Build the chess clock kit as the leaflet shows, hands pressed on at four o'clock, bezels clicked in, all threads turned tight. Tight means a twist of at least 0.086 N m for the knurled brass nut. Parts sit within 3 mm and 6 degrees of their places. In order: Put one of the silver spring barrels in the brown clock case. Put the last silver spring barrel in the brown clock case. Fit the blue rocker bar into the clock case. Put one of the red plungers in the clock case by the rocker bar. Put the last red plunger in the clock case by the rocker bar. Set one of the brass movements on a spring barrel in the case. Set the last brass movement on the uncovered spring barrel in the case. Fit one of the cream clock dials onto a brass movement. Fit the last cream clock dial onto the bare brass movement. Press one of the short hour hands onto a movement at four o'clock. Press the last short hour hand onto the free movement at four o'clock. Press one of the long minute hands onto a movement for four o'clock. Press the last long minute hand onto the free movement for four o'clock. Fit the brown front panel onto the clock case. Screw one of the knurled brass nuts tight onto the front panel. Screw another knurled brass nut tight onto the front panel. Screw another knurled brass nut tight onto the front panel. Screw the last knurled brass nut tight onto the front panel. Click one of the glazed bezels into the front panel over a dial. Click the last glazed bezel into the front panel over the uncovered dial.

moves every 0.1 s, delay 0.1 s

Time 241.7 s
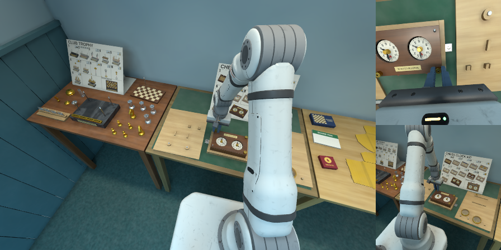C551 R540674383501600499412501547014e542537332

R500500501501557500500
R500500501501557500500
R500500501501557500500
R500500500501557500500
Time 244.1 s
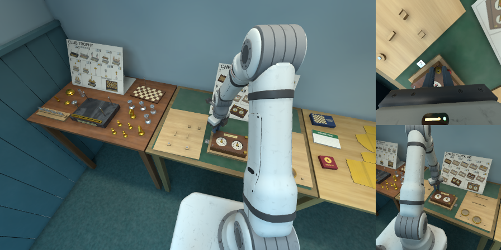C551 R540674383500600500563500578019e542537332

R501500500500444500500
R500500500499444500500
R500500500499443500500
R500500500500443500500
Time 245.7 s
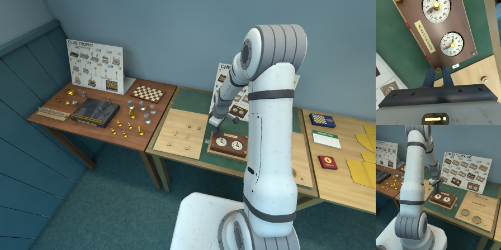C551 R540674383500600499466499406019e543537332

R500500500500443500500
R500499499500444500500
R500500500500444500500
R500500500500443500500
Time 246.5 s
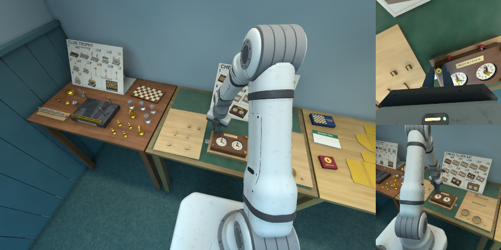C551 R540674383500600500594500467019e542537332

R500500499500478500500
hold
R500500500
hold
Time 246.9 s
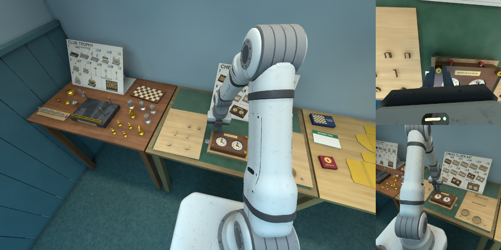C551 R540674383500600500599500486019e542537332

R500500500500500500488
hold
hold
hold
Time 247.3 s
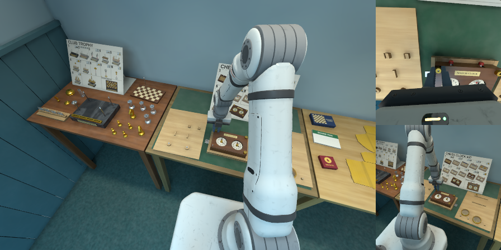C551 R541674383501600500599499486014e542537332

R499500500500513500500
R499501500500535500500
R499502500500551500500
R499502500500556500500
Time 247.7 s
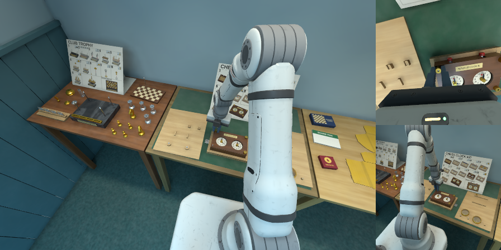C551 R541674383501600500578499437014e542537332

R499502500500557500500
R499502500501558500500
R499502500501558500500
R499502500500557500500
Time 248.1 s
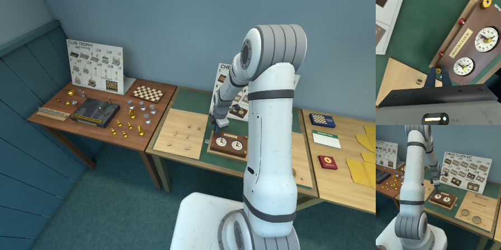C551 R541674383501600500515500401013e542537332

R499502500500557501500
R499502500500557500500
R499502500500558500500
R500502500501558500500
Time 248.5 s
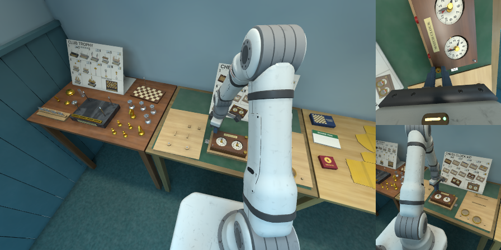C551 R540674383501600500437500423014e542537332

R500502500500558500500
R500502499500558500500
R500501499500558500500
R500501499500558500500
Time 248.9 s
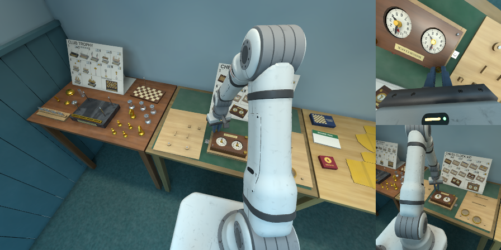C551 R541674383501600500400501506014e542537332

R499501500500558500500
R499501500501557500500
R499501500501545500500
R499501500500523501500
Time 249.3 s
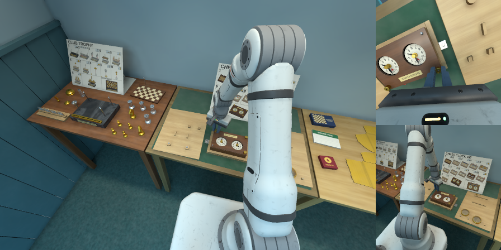C551 R541674383501600500428501569014e542538333

R499501500500507501500
hold
hold
R500501501500500500511
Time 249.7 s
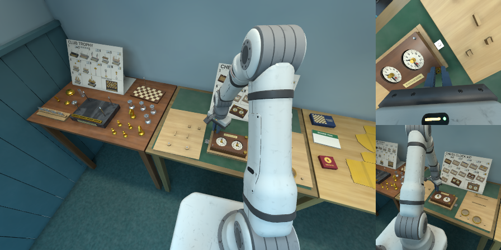C551 R540674383500600500430500571014e542538333

hold
hold
R500500500
R502493500
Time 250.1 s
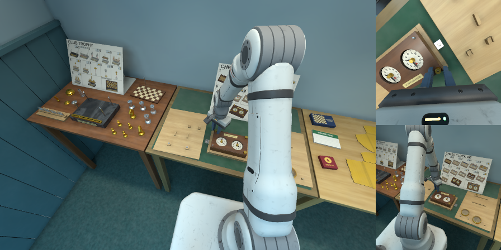C551 R541674383500600500430500571025e543538333

R505484500
R518481501500499500500
R537486504500495500500
R550493506500493500500
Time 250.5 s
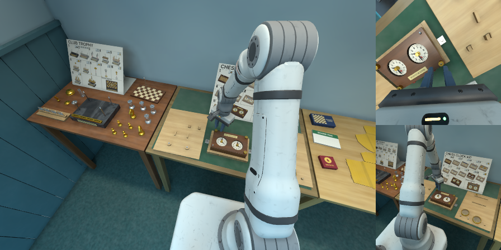C551 R549668384500600500427500569025e548534329

R554497506500492500500
R553499506500491500500
R553500506500490500500
R554500506500490499500
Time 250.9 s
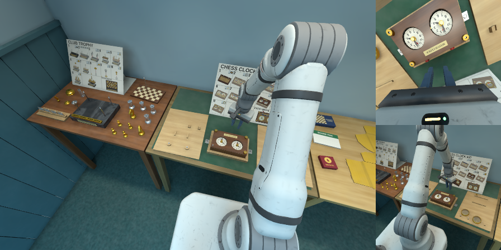C551 R572668387499600500419500559025e560536330

R554500506500491499500
R554500506500491499500
R554500507500491500500
R554500506500491500500
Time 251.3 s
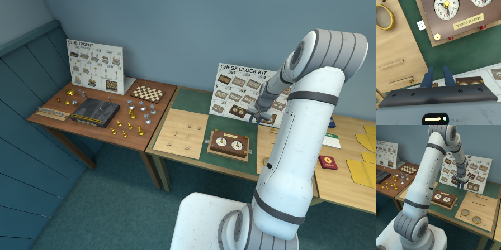C551 R598668389499600500411500545025e572541330

R554500506500491499500
R552503506500491499500
R550510506500491500500
R541518504500493500500
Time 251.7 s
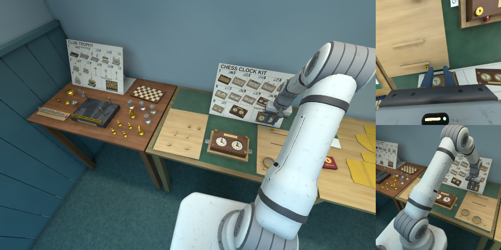C551 R618670392499600500406500534025e585548332

R525524503
R511520501500499499500
R503510501
hold
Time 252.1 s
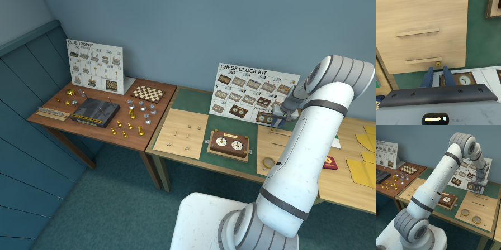C551 R625677392500600499405500531025e590555334

hold
hold
hold
R500508499
R499516499501500500500
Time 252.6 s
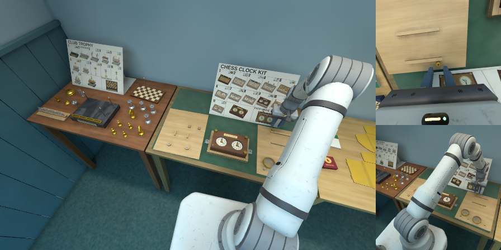C551 R625678393500600500405500531025e590556335

R500518499
R500513499
R500507500
hold
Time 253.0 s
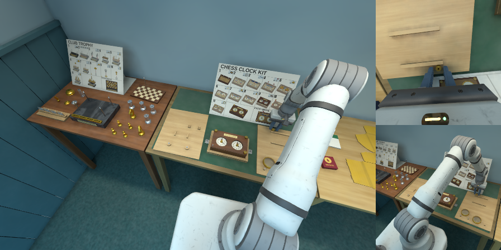C551 R625684392500600500405500531025e591559336

hold
hold
R500500499500500500484
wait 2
R500499500
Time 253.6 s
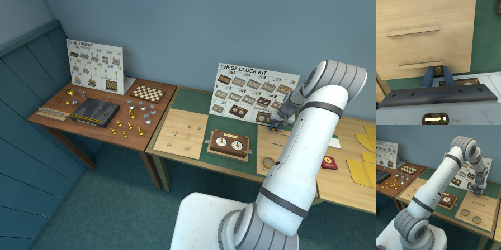C551 R625685392500600500405500531015e591559336

hold
hold
R499494500500500500495
R499483500
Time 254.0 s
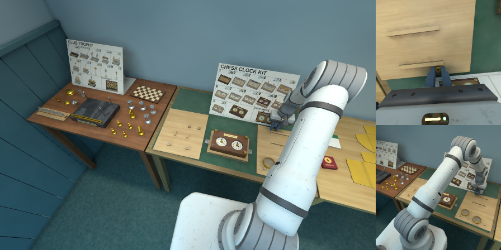C551 R625684392500600500405500531014e591559336

R494471498500498500500
R486463494500494500500
R476466491500483500500
R468477488499469500500
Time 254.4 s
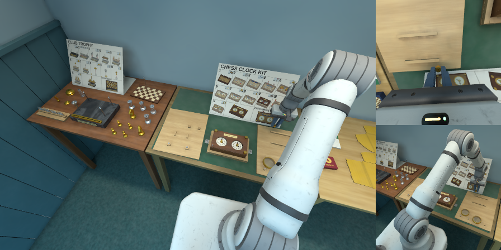C551 R617669390500600501401500513014e585548331

R464489487499460500500
R462496487500457500500
R462499486500457500500
R462500485499457500500
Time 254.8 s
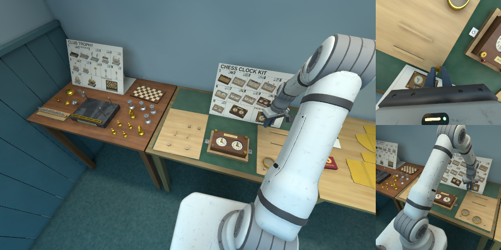C551 R603667384501600500409501458014e576539327

R462500486499457500500
R462500486500457501500
R462500486500457501500
R462500486500457500500
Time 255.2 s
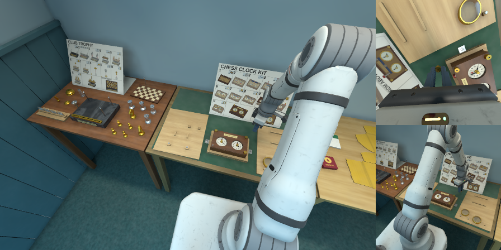C551 R587667378500600500452500412014e568534325

R461500486500457500500
R462499486500457500500
R462500486499457500500
R462500486499457500500
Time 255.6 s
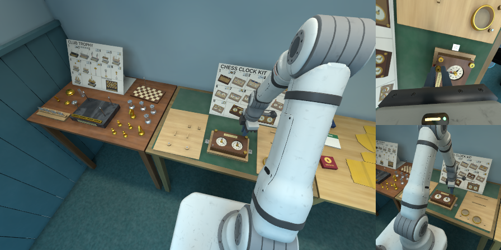C551 R568667372501600500523500403014e559530323

R462500486500457500500
R462499486500457501500
R461500486500457501500
R462500486500457500500
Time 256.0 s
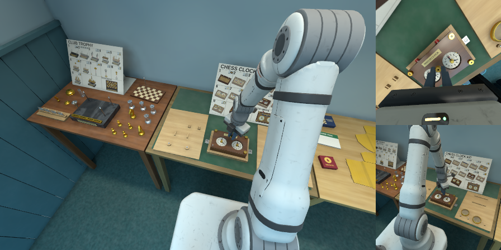C551 R551667366500600500577500436014e550528320

R462501486500457500500
R463502486500458500500
R468506488500466501500
R476510491500478501500
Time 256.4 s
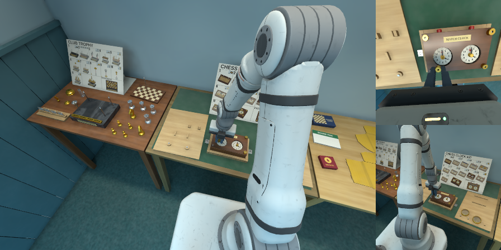C551 R538668361500600501599500483014e541526319

R486509495500489500500
R494505498
hold
hold
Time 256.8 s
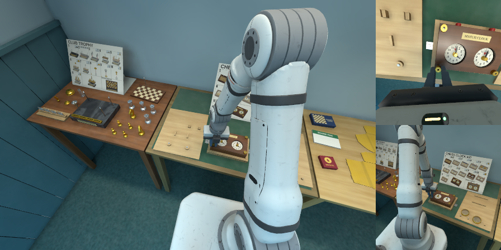C551 R534671360500600501600500493014e538528321

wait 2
R500501501499500500500
R500504501
R500506501499500500500
R500507500500504500500
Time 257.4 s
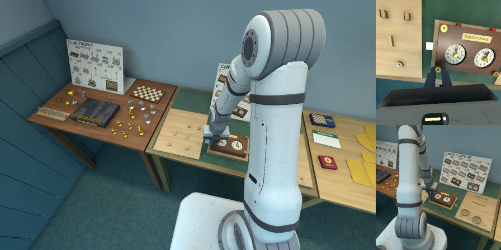C551 R534673360500600500600500492014e538529322

R500504500500523500500
R499501500500544500500
R498501501500554499500
R498501501500556499500
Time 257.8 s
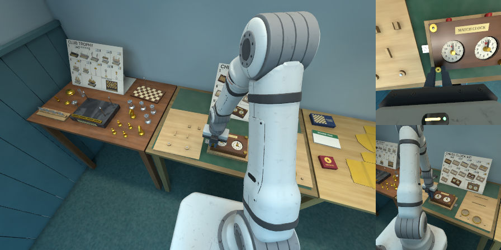C551 R534674360501600500582499442014e538530323

R498501501500556500500
R498501502500557500500
R499501502500557500500
R499501502501556500500
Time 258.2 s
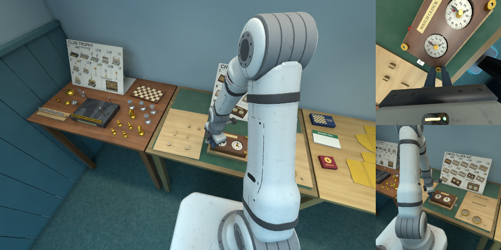C551 R533674361501600499522499402014e538530323

R500501502501556500500
R500501502500557500500
R500501502500557500500
R501501502501557500500
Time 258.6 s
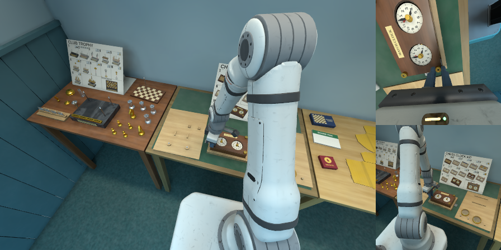C551 R533674362500600499434500425014e538530324

R501501502500557500500
R501501501500556500500
R501501501501556499500
R502501501501557499500
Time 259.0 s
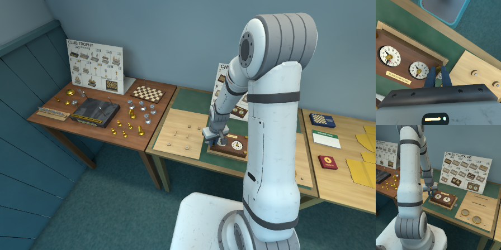C551 R534674362501600499400501499014e538530324

R502501500501557500500
R501501500501557500500
R501501500500556500500
R501501499500556500500
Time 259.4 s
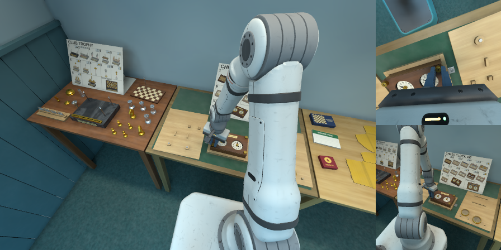C551 R535674362500600499432501574014e539530324

R501501499501557500500
R501501499501557499500
R500501499500557499500
R500501499500556500500
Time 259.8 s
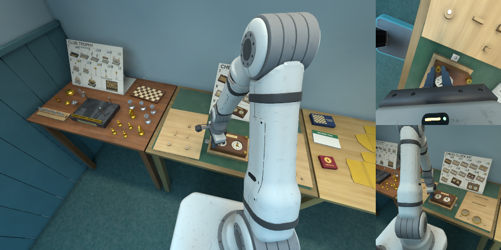C551 R535674361501600499499501600014e539530324

R500501499501556500500
R499501499501557500500
R499501499501557500500
R499501499500553500500
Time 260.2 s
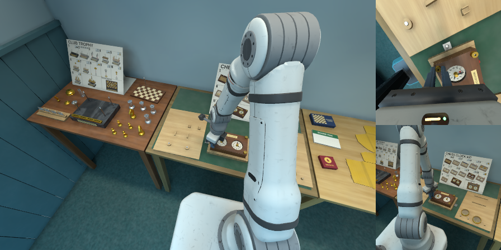C551 R535674360500600500574500567014e539530323

R499501499500533500500
R500501500500512499500
R500501500
hold
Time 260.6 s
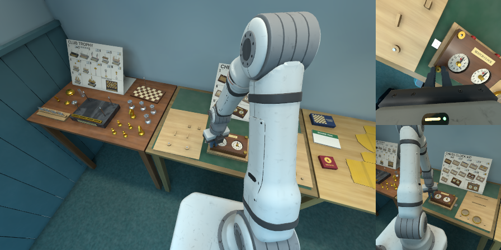C551 R534674360500600499594500533014e538530323

R500501500500500500510
R500501500500500500505
hold
hold
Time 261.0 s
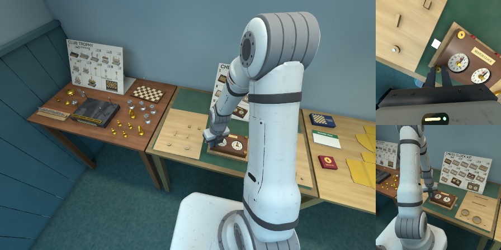C551 R534674360500600499595500533019e538530323

R500499500500496500500
R501498500500477500500
R501498501500456500500
R501499502500446500500
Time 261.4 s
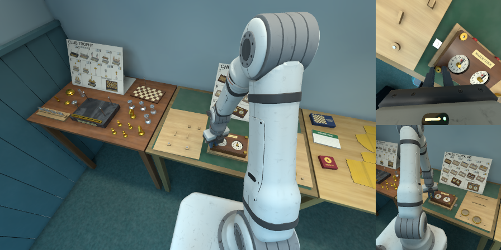C551 R535674360501600499584500554019e539530323

R501499502500444500500
R500500501499444501500
R500500501499443501500
R500500502500443500500
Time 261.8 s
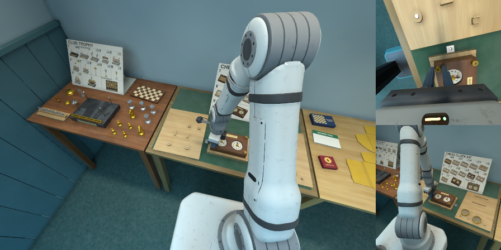C551 R535673361500600499517501599019e539530323

R500500502500444500500
R499500501500444500500
R499500501500444500500
R499499500500444500500
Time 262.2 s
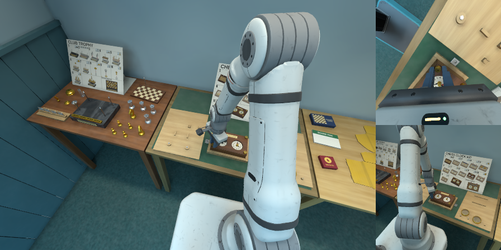C551 R535674362501600500430501571019e539530323

R498499500499444500500
R498500500499443500500
R499500500500443500500
R500500499500444500500
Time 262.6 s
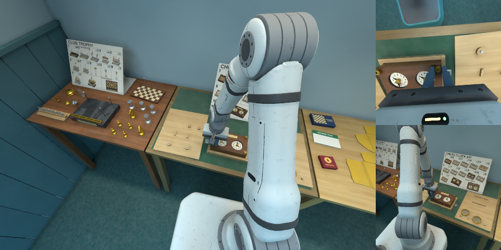C551 R534673362501600500400501505019e538530323

R500500499499444500500
R499500499499444500500
R499500499500444500500
R500500499500444500500
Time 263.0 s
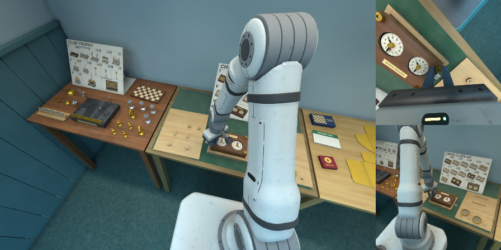C551 R534674361501600500437500423019e538530323

R500500499499444500500
R500500500499443500500
R500499500500443501500
R501499499500444501500
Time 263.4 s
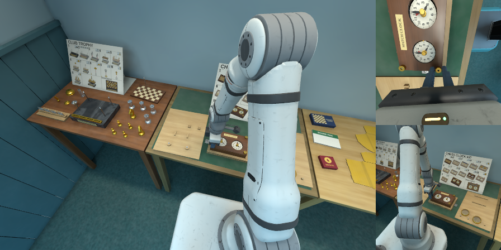C551 R534673361500600499516499401019e538530323

R501500499500444500500
R500500500500444500500
R500500500500444500500
R501500500500444500500
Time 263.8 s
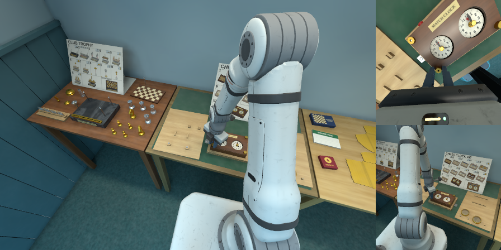C551 R534673361500600500578499437019e538530323

R500500500500447500500
R500500501500467500500
R500499500500488500500
hold
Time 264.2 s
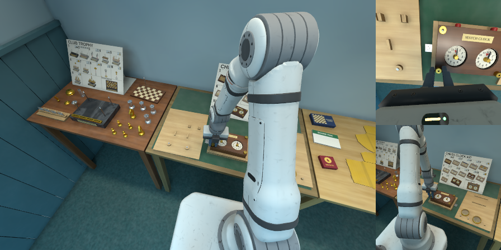C551 R534673361501600500600499493019e538530323

R500500500
R500500500500500500490
R500500500
hold
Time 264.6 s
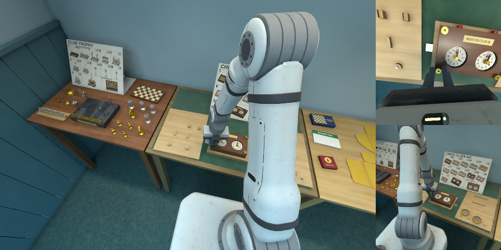C551 R534673361501600500600499494015e538530323

hold
R500500500500504500500
R500500500500524500500
R500501500500545500500
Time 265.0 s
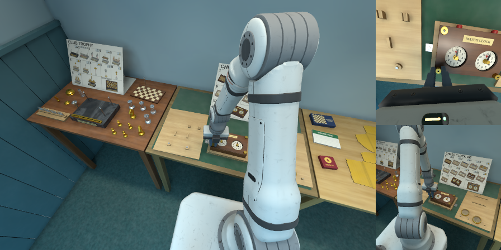C551 R534673361501600500599499487014e538530323

R500501500500554500500
R500501500500556500500
R499501500500556500500
R499501500500556500500
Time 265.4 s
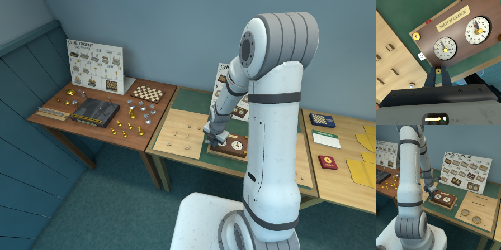C551 R534674361500600499551499414014e538530323

R499501500501557500500
R499501500501557499500
R499501500500556500500
R499501500500556500500
